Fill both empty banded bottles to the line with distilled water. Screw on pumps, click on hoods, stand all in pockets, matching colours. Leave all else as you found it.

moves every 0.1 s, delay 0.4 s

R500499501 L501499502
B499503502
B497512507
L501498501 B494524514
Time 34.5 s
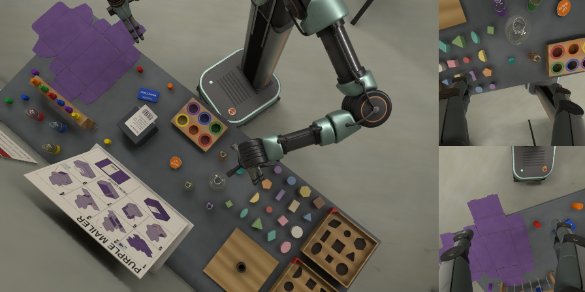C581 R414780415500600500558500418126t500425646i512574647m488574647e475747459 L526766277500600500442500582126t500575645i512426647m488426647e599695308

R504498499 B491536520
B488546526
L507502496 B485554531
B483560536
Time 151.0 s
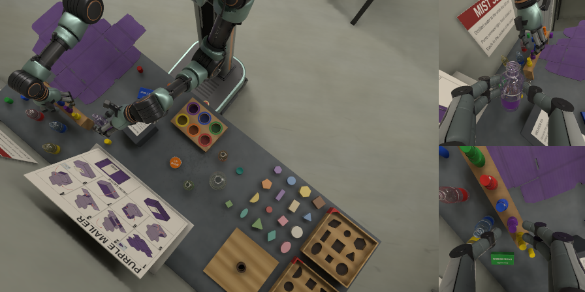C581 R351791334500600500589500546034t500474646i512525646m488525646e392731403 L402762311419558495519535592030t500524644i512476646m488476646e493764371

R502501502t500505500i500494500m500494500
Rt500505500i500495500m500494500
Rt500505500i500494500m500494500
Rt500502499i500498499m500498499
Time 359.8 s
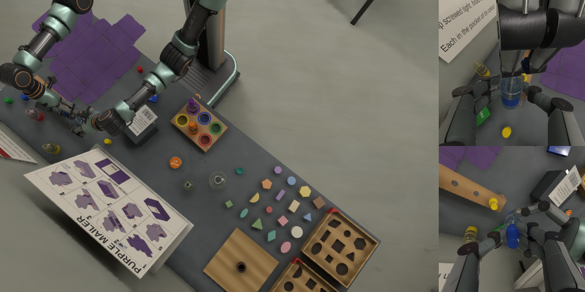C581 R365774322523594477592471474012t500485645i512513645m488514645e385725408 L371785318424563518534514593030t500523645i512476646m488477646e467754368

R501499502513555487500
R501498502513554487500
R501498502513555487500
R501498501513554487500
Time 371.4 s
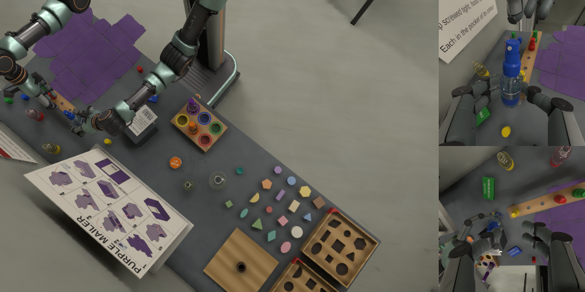C581 R353766333518597482447525581033t500474645i512525647m488525646e382728410 L371784319425563519535514593029t500522644i512475647m488476646e467754368

R472516541507498506500 L515472518
R474516539507498506500 L510480512
R481512530505498505500 L505491507
R488507520503499503500 L502495503
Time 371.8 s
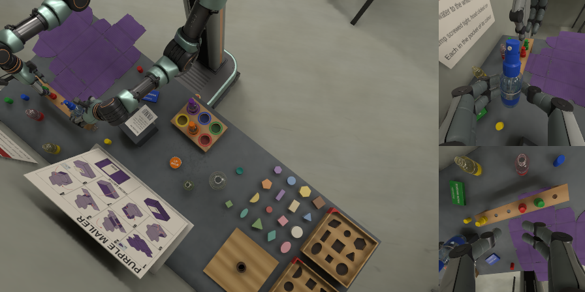C581 R338776351508599492443511582033t500474645i512525647m488525646e377738420 L377771327425563518534514593029t500522644i512475647m488476646e470758375

R495502511502500502500
R499500505
hold
hold
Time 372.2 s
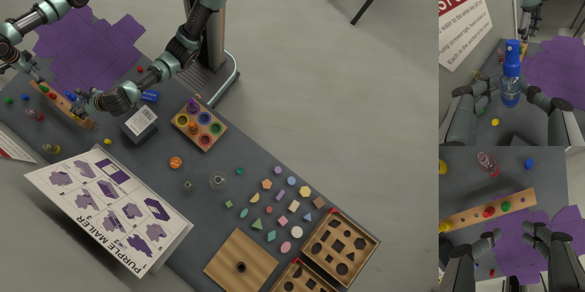C581 R328782364502600499441501580033t500474645i512525647m488525646e374743426 L380766330425563518535514593029t500522644i512475647m488476646e470759377

hold
hold
R501499500
R501499499
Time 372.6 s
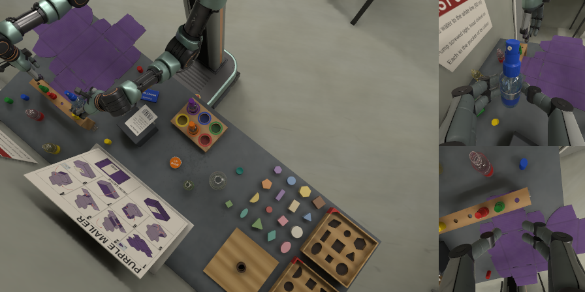C581 R328782365501600501441500581033t500474645i512525647m488525646e374744427 L380766330425563519535514593029t500522644i512475647m488476646e470759377

hold
hold
hold
L501499501
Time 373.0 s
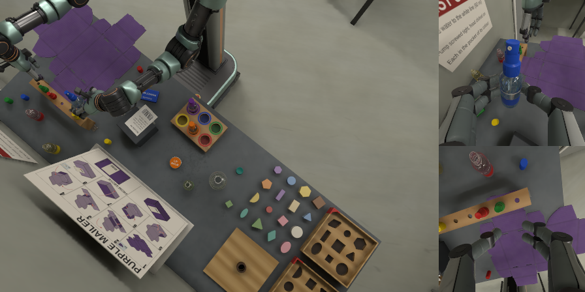C581 R328782365501600501441500581033t500474645i512525647m488525646e374743427 L380766330425563519535514593029t500522644i512475647m488476646e470759377

hold
B502499500
B511496500
R501499501 B524491500
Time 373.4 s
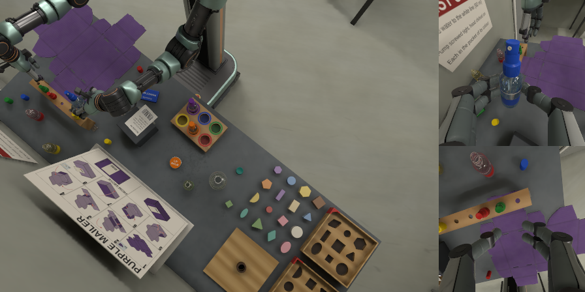C581 R328782365501600501441500581033t500474645i512525647m488525646e374743426 L380766330425563519535514593029t500522644i512475647m488476646e470759377

B538485501
B546482501
B550481501
B547482500
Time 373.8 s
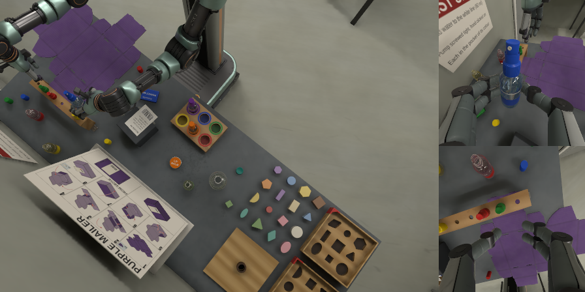C581 R326781363500600500441500581033t500474645i512525647m488525646e370743424 L378765329424563518535515593029t500522644i512475647m488476646e466759375

B539484500
B526490500
B512496500
hold
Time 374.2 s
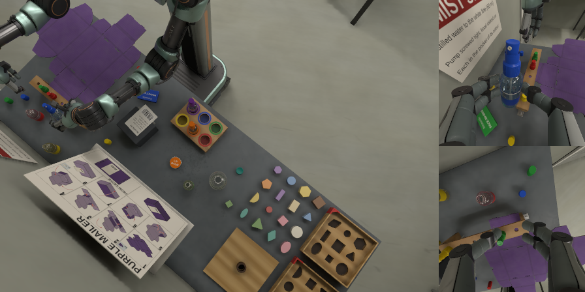C581 R305783350501600501441500581033t500474645i512525647m488525646e352743413 L357767316425563519535514593029t500522644i512475647m488476646e448759364

hold
hold
hold
hold
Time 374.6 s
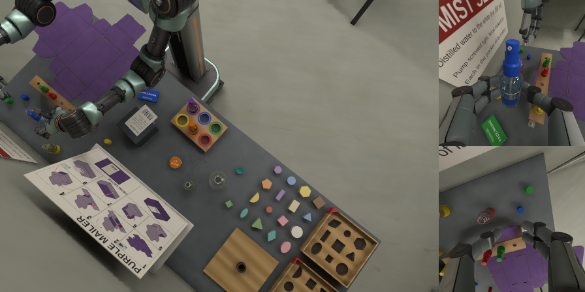C581 R299782348501600501441500581033t500474645i512525647m488525646e346744410 L351766313425563519535514593029t500522644i512475647m488476646e442760361

hold
hold
hold
hold
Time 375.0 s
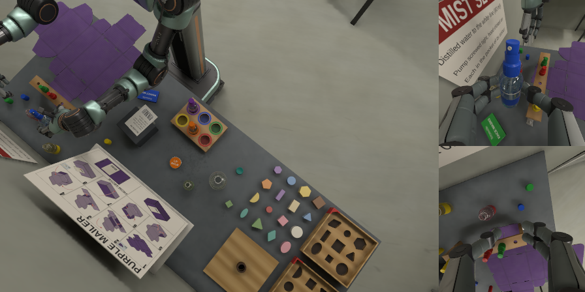C581 R300782348501600501441500581033t500474645i512525647m488525646e346743409 L352766313425563518535514593029t500522644i512475647m488476646e442759360

hold
hold
hold
hold
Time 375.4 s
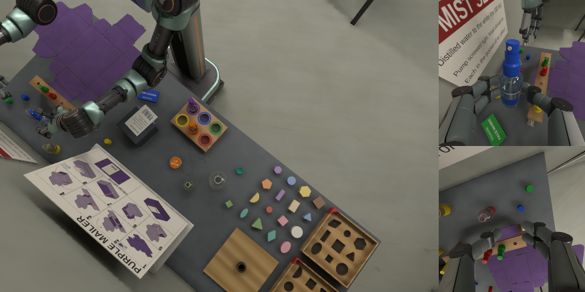C581 R300782348500600500441500581033t500474645i512525647m488525646e346743409 L352766313425563518535514593029t500522644i512475647m488476646e442759360

R499505502
R497513503
R494528506
R491539507
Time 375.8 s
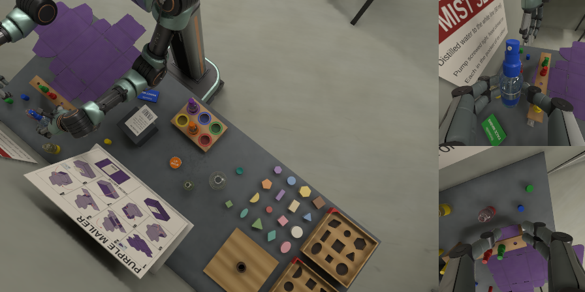C581 R300782347501600501441500581033t500474645i512525647m488525646e346743409 L352766313425563518535514593029t500522644i512475647m488476646e442759360

R489545509500499500500
R489544509
R492533507499500501500
R496521505499500501500
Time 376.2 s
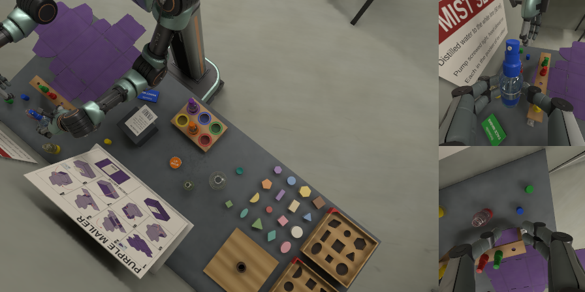C581 R297792349501600501441500581033t500474645i512525647m488525646e345745411 L352766313425563518535514593029t500522644i512475647m488476646e442759360

R499508503
hold
hold
hold
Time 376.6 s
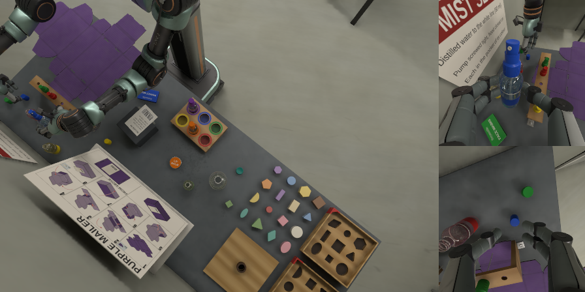C581 R294806351500600500440500580033t500474645i512525647m488525646e344745413 L352766313425563518535514593029t500522644i512475647m488476646e442759360

hold
hold
hold
R501499501
